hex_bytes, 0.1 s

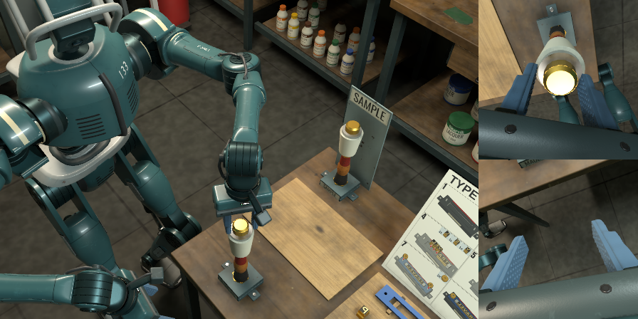R -163 1010 476, 43 86 27, 54 0 -84, 72. L 4 926 618, -1 100 -1, -98 -2 -21, 46. Base. Camera 1168, 0 76 65, 100 0 0

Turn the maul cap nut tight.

80080080080080080057F80080180081580855494A800800800
